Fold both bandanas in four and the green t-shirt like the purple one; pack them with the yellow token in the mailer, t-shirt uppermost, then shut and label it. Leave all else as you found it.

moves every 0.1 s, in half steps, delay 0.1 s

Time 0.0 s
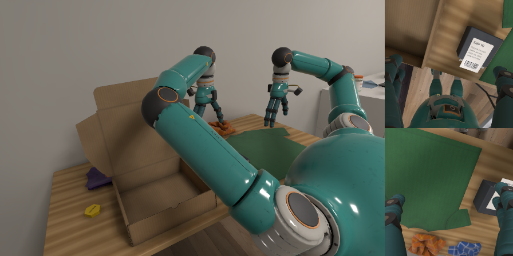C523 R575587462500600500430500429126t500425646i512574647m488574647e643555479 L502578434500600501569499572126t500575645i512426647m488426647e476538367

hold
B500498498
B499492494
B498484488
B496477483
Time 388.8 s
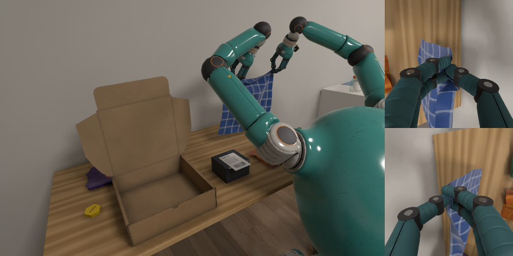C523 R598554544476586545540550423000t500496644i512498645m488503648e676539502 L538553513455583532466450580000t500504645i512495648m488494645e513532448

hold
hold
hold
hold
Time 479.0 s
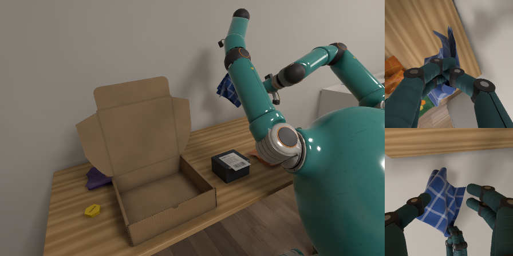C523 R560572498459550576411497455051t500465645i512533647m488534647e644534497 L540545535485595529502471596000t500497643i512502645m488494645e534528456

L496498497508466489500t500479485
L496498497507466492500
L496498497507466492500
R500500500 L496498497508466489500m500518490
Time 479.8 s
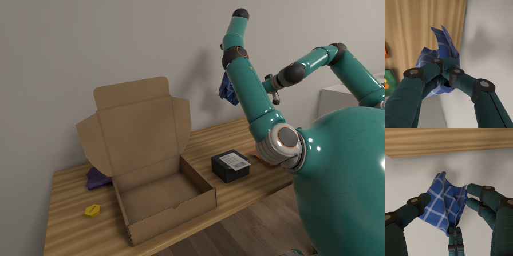C523 R560572498459550576411497455051t500465645i512533647m488534647e644534497 L538544534483594530451466580000t500497642i512502645m488494646e532526454

L493496495509466491500
L495496496509466491500t500480486
L496498497508466489500
L496500497508468489500
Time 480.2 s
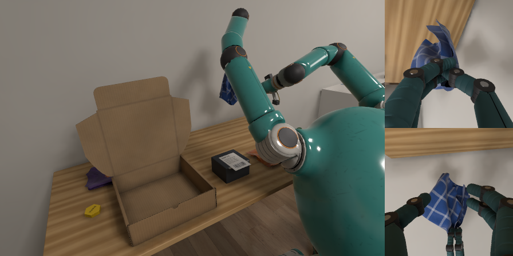C523 R560572498459550576411497455051t500465645i512533647m488534647e644534497 L537544533483593532430466563000t500496642i512502645m488494646e530526452

L496500497508468489500
L496498497508466489500
L496498497508466489500
L499500498508466489500
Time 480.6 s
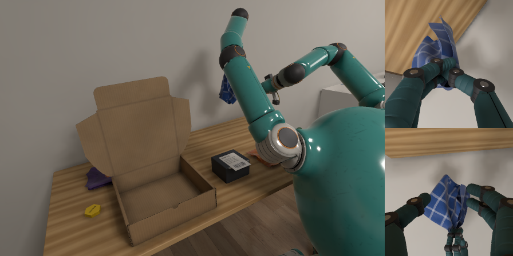C523 R560572498459550576411497455051t500465645i512533647m488534647e644534497 L536543533483593533414470541000t500496642i512502645m488494646e529525451

L499500498506466490500
L497500499506466490500
L497500499508466489500e503492494
L497500499508468489500
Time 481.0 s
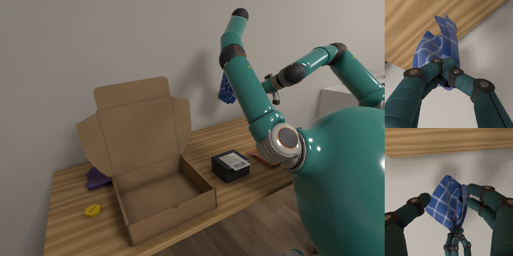C523 R560572498459550576411497455051t500465645i512533647m488534647e644534497 L536543532482593533404476517000t500496642i512502645m488494646e529525450

L499500498507468487500
L499500498507468487500
L497500499506470490500
L497500499504472491500
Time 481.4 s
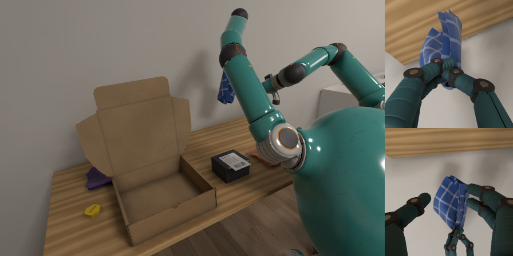C523 R560572498459550576411497455051t500465645i512533647m488534647e644535497 L535543532483593533402484492000t500496642i512502644m488494646e529524449

L500500500504474491500
L500500500505478493500
L500500500503482494500
L499500498503484494500
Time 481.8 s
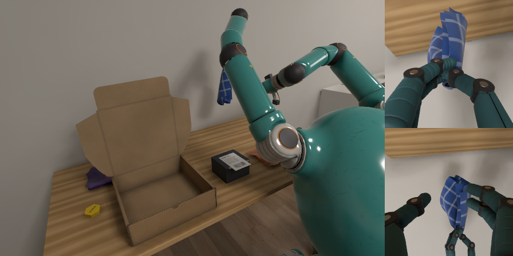C523 R560572498459550576411497455051t500465645i512533647m488534647e644535497 L535544532482593533404491474000t500495642i512502644m488494646e529523449

L500500500503488496500
L500498500503490496500
hold
L499500498502496499500
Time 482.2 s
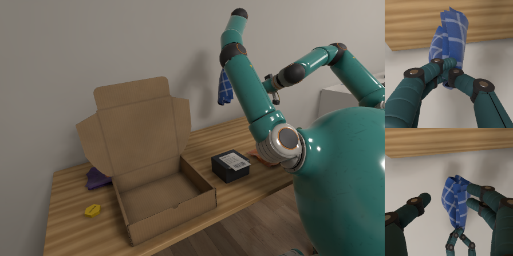C523 R560572498459550576411497455051t500465645i512533647m488534647e644535497 L535543532483593533406495466000t500495642i512503644m488494646e529523449

Li500517490
hold
hold
hold
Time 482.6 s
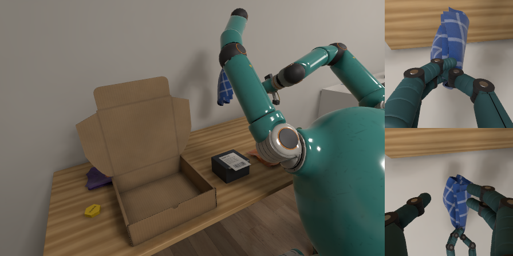C523 R560572498459550576411497455051t500465645i512533647m488534647e644535497 L535543532482593533407495465000t500495642i512503644m488494646e528523448

hold
hold
hold
hold
hold
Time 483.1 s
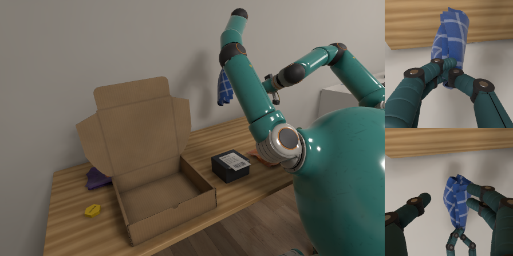C523 R560572498459550576411497455051t500465645i512533647m488534647e644535497 L535543532482593533407495465000t500495642i512503644m488494646e528523448

hold
hold
hold
hold
hold
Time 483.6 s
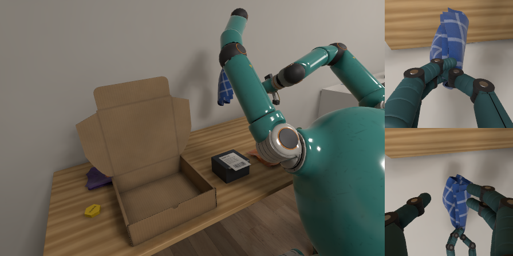C523 R560572498459550576411497455051t500465645i512533647m488534647e644535497 L535543532482593533407495465000t500495642i512503644m488494646e528523448

hold
hold
hold
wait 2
R501500502502498499500t500502500i500497500m500497500
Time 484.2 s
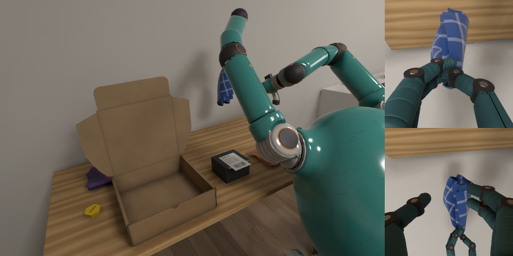C523 R560572498459550576411497455051t500465645i512533647m488534647e644535497 L535543532482593533407495465000t500495642i512503644m488494646e528523448

R503502505502496499500t500511500i500490500m500489500
R509504511503490501500t500507499i500495499m500495499
R511504517504486503500t500502500i500497500m500498500
R514504522505480504500t500502500i500498500m500498500 L501500502
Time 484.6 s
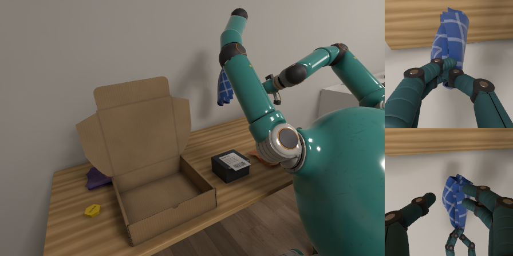C523 R561572499455549575413497450037t500472645i512527646m488527646e646535498 L535543532482593533407495465000t500495642i512503644m488494646e528523448

R516506528506476506500t500513497i500490498m500490498
R518506531507472505500t500502500i500497500m500497500
R515506531507470505500t500506499i500494499m500495499
R513508532507470505500t500497502i500502501m500501501
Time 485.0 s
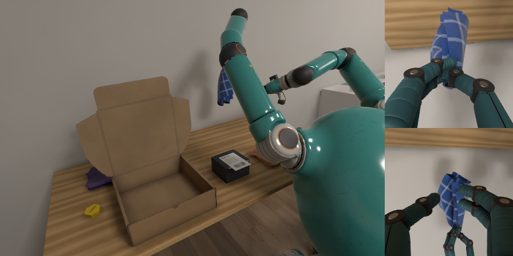C523 R564573505440544567424497435026t500478644i512522646m488522646e660541504 L535544532482593533406495465000t500495642i512503644m488494646e529523448

R510508531507470505500t500498501m500501501
R506506531509470504500i500502501e574536509
R502506529507470505500e569534505
R498508526506468506500e561536503
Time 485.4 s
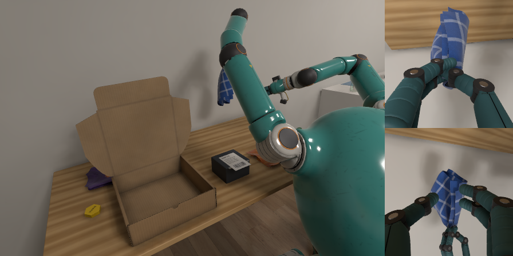C523 R566575511425538555441500420029t500476645i512523647m488523647e676550508 L535543532482593533406495465000t500495642i512503644m488494646e529523448

R495508528507468508500 Le497504504
R492508527505470509500
R491508528502470508500
R491506528502470508500
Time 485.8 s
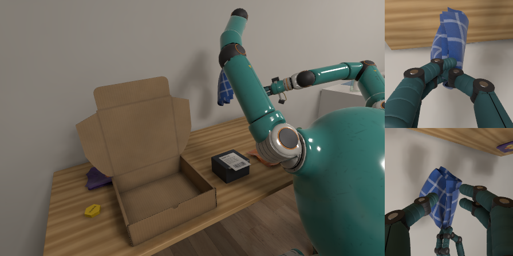C523 R564577517413532538460500408029t500476645i512523647m488523647e687557508 L535544532482593533406495465000t500495642i512503644m488494646e528524449

R491506528502468508500
R490508526501468506500
R486506524499470507500e494456485
R484504520500476509500e476424477
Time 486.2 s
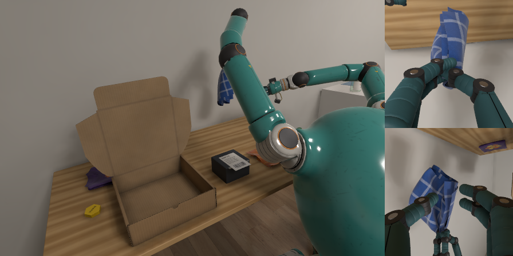C523 R562578522405527517482500402029t500476645i512523647m488523647e692559507 L535544532482593533407495465000t500495642i512503644m488494646e528524449

R490498519502484508500e464408468
R496498518503486505500e464428472
R499502519502486503500
R487506518501482502500
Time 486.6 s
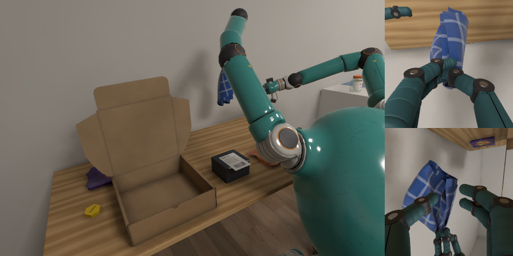C523 R560578526402521505495500400029t500476645i512523647m488523647e685543502 L535544532482593533407495465000t500495642i512503644m488494646e528524449

R473504517500478504500e447496511
R465506511500476504500e450514521
R463506507499480503500e455524523
R471502505499486503500e467522518
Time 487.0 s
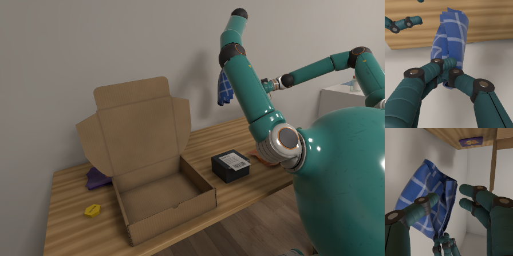C523 R554579529402519489512501401029t500476645i512523647m488523647e675541503 L535543532482593533407495465000t500495642i512503644m488494646e528523449

R480502502499492503500e479516512
R491500500e492510507
hold
R501500502500500500500
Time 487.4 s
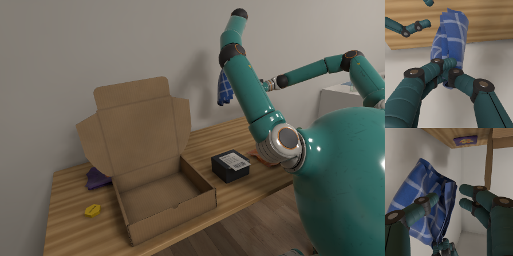C523 R551579529403518484517500401029t500476645i512523647m488523647e670545506 L535544532482593533407495465000t500495642i512503644m488494646e528524449

R500500500
hold
hold
hold
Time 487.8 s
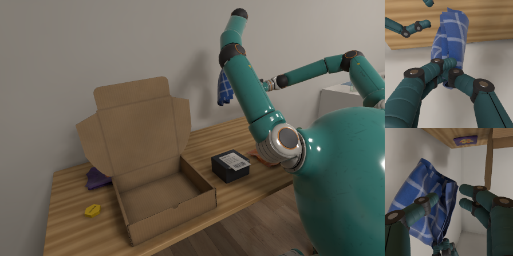C523 R551579529403518483517500401029t500476645i512523647m488523647e670545506 L535543532482593533407495465000t500495642i512503644m488494646e528524449

R497500499
R492500498500498500500
R485502497
R480502497500496500500
R480502497500496500500
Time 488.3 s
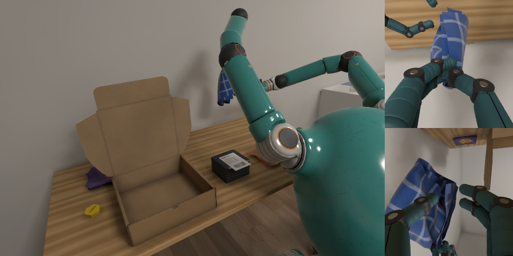C523 R548580529403518482518500402029t500476645i512523647m488523647e668545506 L535543532482593533407495465000t500495642i512503644m488494646e528524449

R479502496500496500500
R479502496500496500500
R479502496500496500500
R480502497500496500500
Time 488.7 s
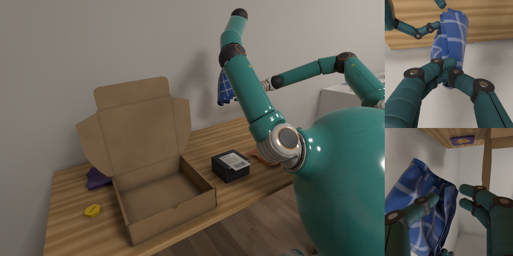C523 R544580528404518479521500402029t500476645i512523647m488523647e664546507 L535543532482593533407495465000t500495642i512503644m488494646e528524449

R480504497498496501500
R483502498
R489502497500498500500
hold
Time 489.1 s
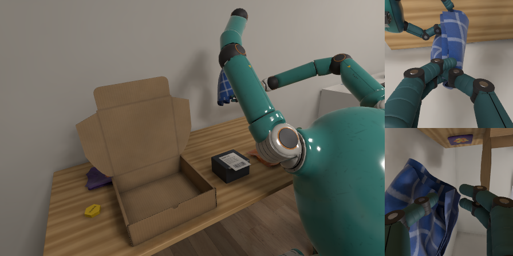C523 R540581527404517477524500403029t500476645i512523647m488523647e659547508 L535544532482593533407495465000t500495642i512503644m488494646e528524449

R500500500
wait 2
Rt500505500i500494500m500495500
hold
Rt500505500i500494500m500495500
Rt500505500i500494500m500495500
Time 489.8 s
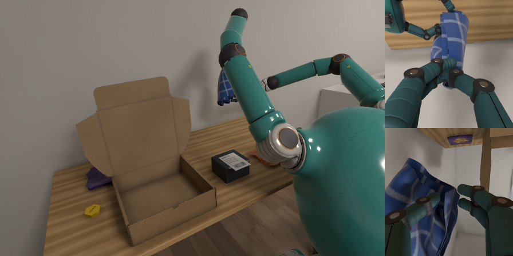C523 R540581527405518476524500403022t500479645i512519647m488520647e659547508 L535544532482593533407495465000t500495642i512503644m488494646e528524449

Rt500505500i500494500m500495500
Rt500505500i500494500m500495500
Rt500505500i500494500m500495500
Rt500505500i500494500m500495500
